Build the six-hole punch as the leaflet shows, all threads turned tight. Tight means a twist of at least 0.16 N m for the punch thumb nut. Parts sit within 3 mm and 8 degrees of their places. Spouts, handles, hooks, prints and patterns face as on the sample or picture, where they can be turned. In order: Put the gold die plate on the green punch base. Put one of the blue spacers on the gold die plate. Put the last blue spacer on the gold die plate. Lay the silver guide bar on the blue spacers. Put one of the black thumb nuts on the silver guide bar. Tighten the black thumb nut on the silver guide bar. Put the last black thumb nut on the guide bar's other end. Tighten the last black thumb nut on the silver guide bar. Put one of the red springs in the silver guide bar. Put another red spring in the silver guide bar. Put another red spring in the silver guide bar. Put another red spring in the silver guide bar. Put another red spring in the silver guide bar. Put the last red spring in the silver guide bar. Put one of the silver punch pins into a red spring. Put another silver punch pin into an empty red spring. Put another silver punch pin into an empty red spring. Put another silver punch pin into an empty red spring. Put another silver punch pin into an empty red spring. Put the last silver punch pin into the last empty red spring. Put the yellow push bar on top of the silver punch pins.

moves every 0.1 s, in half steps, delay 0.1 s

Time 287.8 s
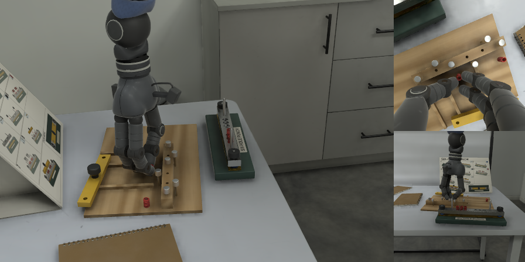C529 R470629459503600492459494409002t500487676i515513678m485510678e547514536

R517452514498476501500
R522460519501468502500
R527472521501462502500
R531480525500460500500
R535484528498462501500e516472526
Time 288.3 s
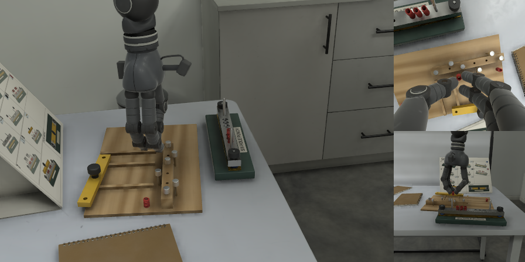C529 R475619463503600492481493402002t500487676i515513678m485510678e550504541

R536488526498462501500
R535490528500460500500
R535492528500460500500
R534492526501462502500
R535490528499462503500
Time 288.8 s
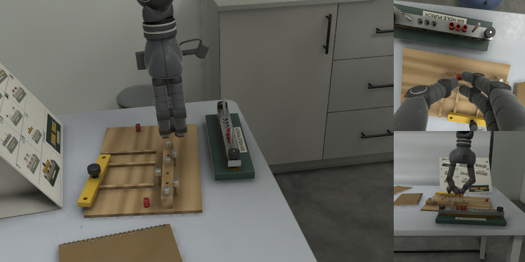C529 R484617471505600493518492402002t500486676i515513678m485510678e556497549

R536490527500460500500
R535490528500462500500e517476519
R534490526500462500500e519474518
R534492526498462501500e521478521
R535492528499460503500e521478523
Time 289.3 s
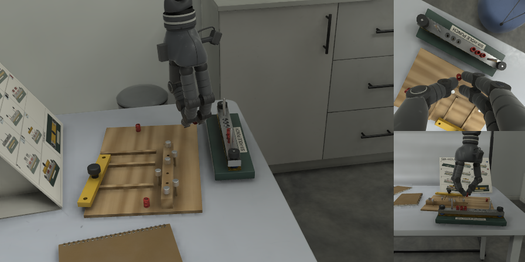C529 R493615478506600495551492414002t500487676i515513678m485510678e561490556

R535490528501460502500
R534490526500462500500
R534492526500462500500
R535494528500462500500
R535496528499460503500
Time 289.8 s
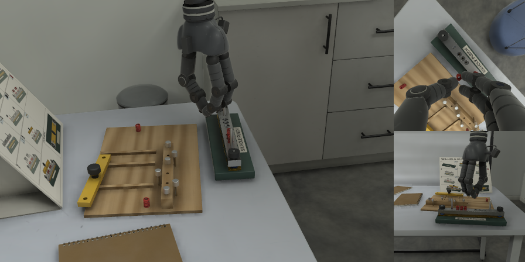C529 R502613486506600496578493438002t500486676i515513678m485510678e568483562

R534508526499462503500
R530522524500464500500e508498514
R523528516500474500500e501506506
R512528508500488500500e495514504
R505522502
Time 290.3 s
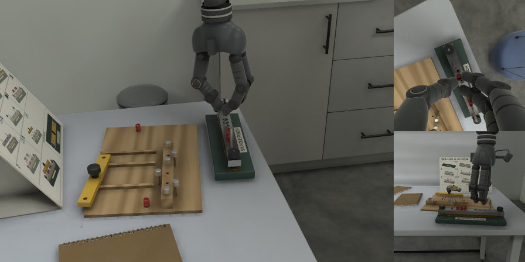C529 R509617493506600498594494467002t500486676i515513678m485510678e572481567

hold
hold
hold
hold
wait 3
R499502498504500500500
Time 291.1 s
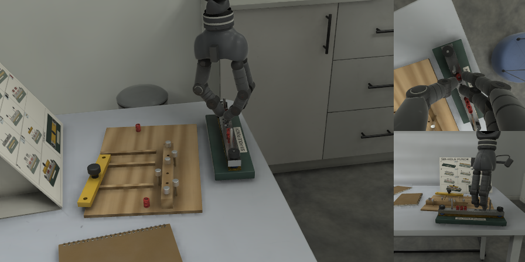C529 R510620494506600498594494468002t500486676i515513678m485510678e571483567

R497506497508500499500
R497508497
R499508498
hold
R502500499
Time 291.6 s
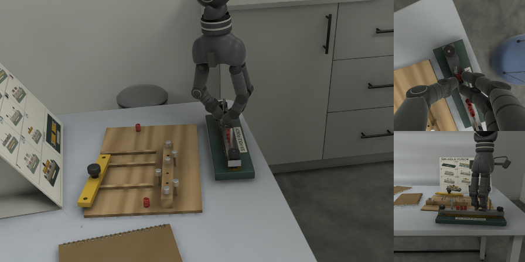C529 R509622494507600501594494468002t500486676i515513678m485510678e569483564

hold
hold
hold
R501496497t500499500i500499500
Rt500498500i500502500m500502500
Rt500497500i500503500m500503500
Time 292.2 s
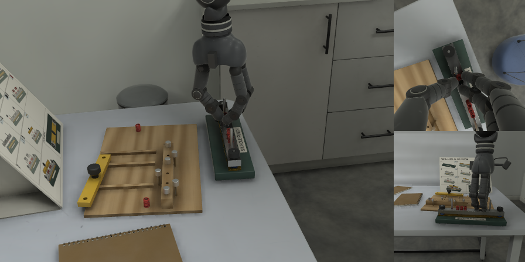C529 R509622494507600501594494468003t500486676i515513678m485510678e569483564

Rt500496500i500505500m500505500
Rm500506500
hold
Rt500499500
R501490497m500502501
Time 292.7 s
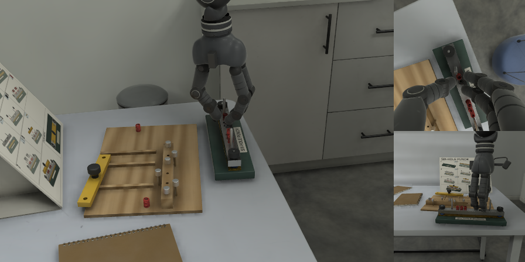C529 R509622494507600501594494468012t500482677i515518678m485516677e569483564

R501480497
R496464500
R487448501
R464448503
R433462506e488490468
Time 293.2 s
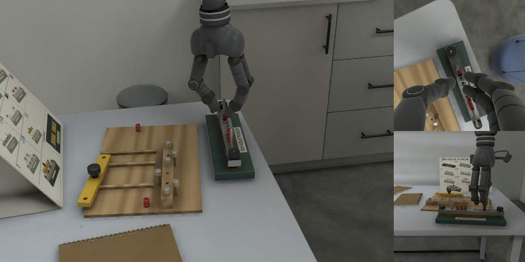C529 R508616494506600501594494468014t500481677i515518678m485518678e571480564

R408486511500502500500e472508458
R400502512498502501500e465522456
R398510513498502501500e462532455
R398512513499502503500e460536450
R400514512499502503500e458544451
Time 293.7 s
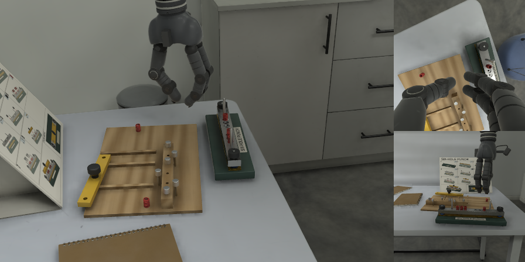C529 R485612497507600500594493467014t500481677i515518679m485518678e564481554

R404518510499502503500e454568461
R419528510499502503500
R442542508
R469540503
R488534499
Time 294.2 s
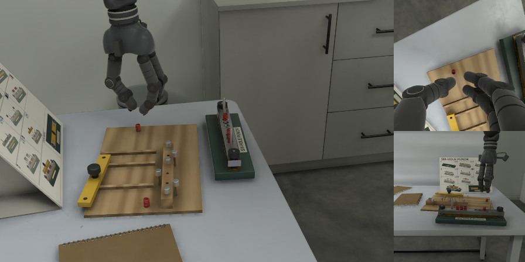C529 R462619501507600498594493465014t500481677i515518678m485518678e554495543

R497520499
hold
hold
R501498497
hold
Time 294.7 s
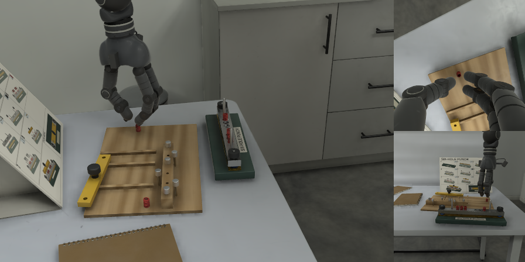C529 R460624501506600498594494465014t500481677i515518678m485518678e553499542

R501504497
R504512498
R504520498
R501520497
R501518497
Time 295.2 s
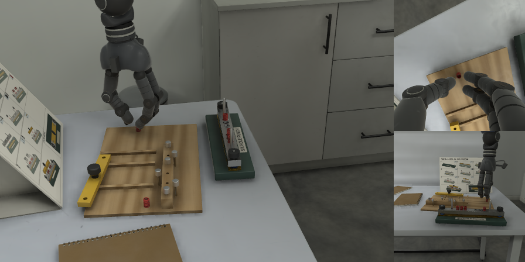C529 R460627501506600499594494465014t500481677i515518678m485518678e552500543

R501516497
R502510499
hold
R502498499t500499500
hold
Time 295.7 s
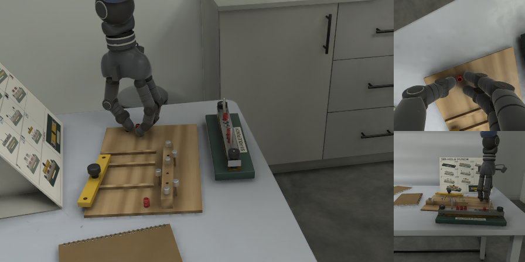C529 R460631501506600499594494465014t500481676i515518678m485518678e551503543

hold
Rt500504501i500494500m500494500
hold
Rt500505500i500494499m500494499
Rt500506499i500494499m500494499
Rt500501500i500499500m500494500
hold
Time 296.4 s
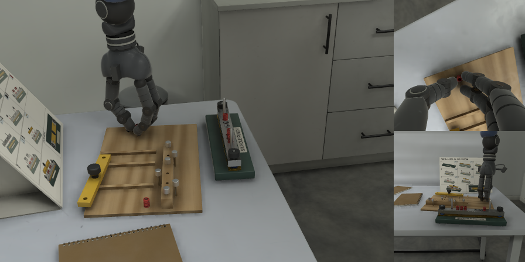C529 R460631501506600499594494465004t500485677i515513678m485511678e551503543

Rt500502499i500498499m500501500
Rm500502499
R501492497t500504499i500495499m500501499
R503482497
R507464497
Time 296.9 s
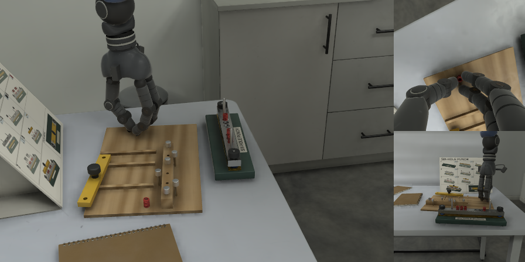C529 R460630501506600499594494465002t500486677i515513679m485509677e551503543

R518448496
R540442491500502500500
R568446485
R588460482500502500500e537462553
R598470480e537468553
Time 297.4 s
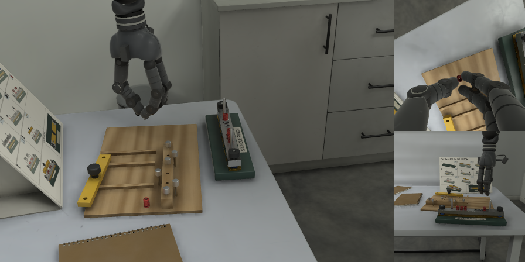C529 R468619499505600499593495464001t500487677i515512679m485509677e557494549

R600478479499502498500e535478552
R600482479e530484548
R600486479499502498500e529488546
R598486480e528490542
R586500481e519500533
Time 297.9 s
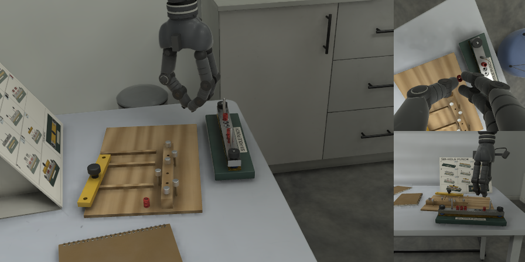C529 R495614494504600498593495463001t500487677i515512679m485509677e567486563

R563522485e507514521
R540534491
R520530495
R507518497499502498500
hold
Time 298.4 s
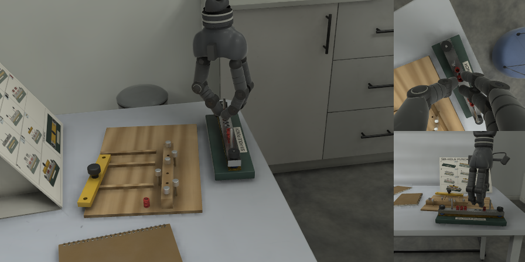C529 R509619491505600498593494463001t500487677i515512679m485509677e570488569

hold
hold
hold
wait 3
R499504498
R499508498
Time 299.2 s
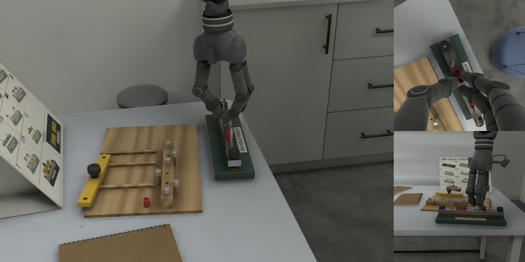C529 R509620491506600497592494462001t500487677i515512679m485509677e570489569

R499510498
R501508497
hold
hold
hold
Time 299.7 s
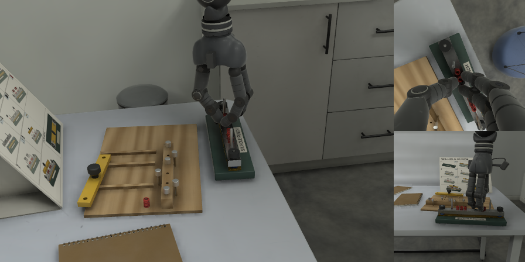C529 R509622491506600497592494462001t500487677i515512679m485509677e569490569

R502494499
R502490499
R501490497
hold
hold
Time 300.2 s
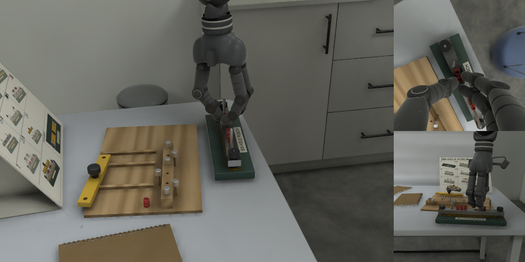C529 R509621491506600497592494462001t500487677i515512679m485509677e569490569

hold
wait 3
R502502499504500500500
R502506499508500499500
R501504497
hold
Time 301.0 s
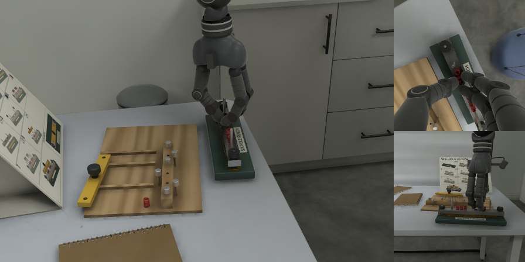C529 R509622491506600501592494462001t500487677i515512679m485509677e568489567

hold
Rt500501499i500497498
Rt500501500i500499500
Rt500499500i500501500m500501500
Rt500498500i500502500m500503500
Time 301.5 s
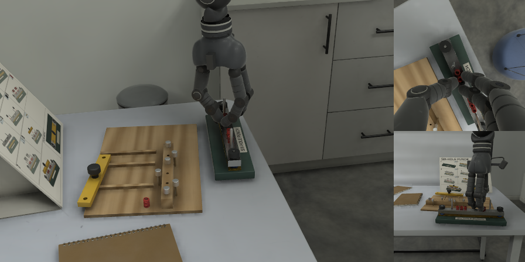C529 R509622491506600501592494462002t500487677i515513679m485509677e568489566

Rt500496500i500503500m500504500
Rt500495500i500504500m500505500
Rt500495500i500505500m500506501
Rt500497500i500503499
Ri500501499m500504501
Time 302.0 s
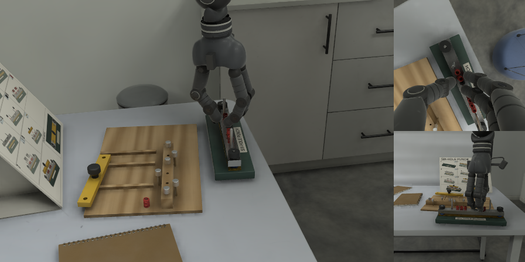C529 R509622491506600501592494462013t500481677i515518679m485515678e568489566

Rm500502500
R501496497
R501484497
R501470497
R495452489501504502500
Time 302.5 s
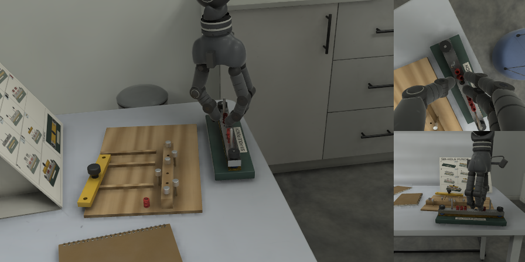C529 R509621491506600501592494462015t500480677i515518678m485517678e568489566

R488442477501510502500e503472481
R470452452500520500500e485484461
R457474429500532500500e466506445
R448494418500536500500
R447504416498538501500
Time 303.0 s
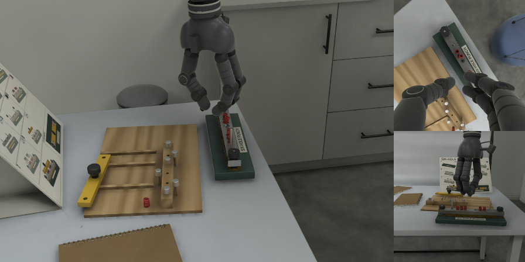C529 R502610479506600500584495446015t500480677i515518678m485517678e566484559

R449506416498538501500
R450506417499538503500
R448508414499538503500e461532428
R449508416499536503500
R449508416499536503500
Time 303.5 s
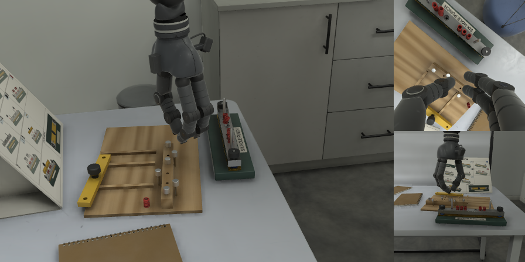C529 R487613458505600497560494420015t500480677i515518678m485517678e554493541

R448508418499538503500
R449512420499538503500
R451516421499536503500
R462530436499530503500
R474540457499522503500e483540453
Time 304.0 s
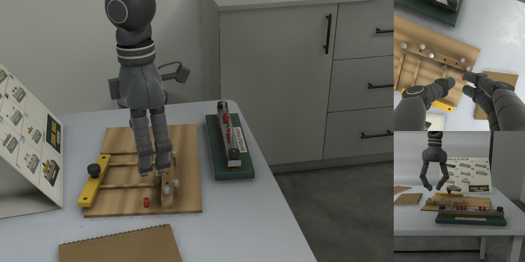C529 R473617436502600494531494405015t500480677i515518678m485517678e546503520

R488540479499512503500
R496528491
R501512497
R502502499
hold
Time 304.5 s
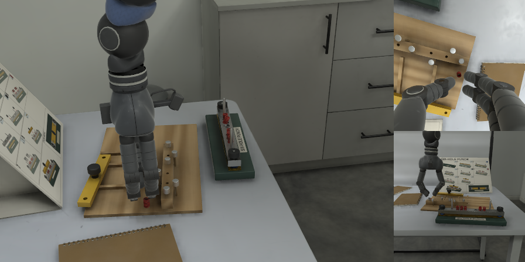C529 R470625432501600494523494403015t500480677i515518678m485517678e543509514

hold
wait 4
R502508499
R502518499
R502522499
R501518497
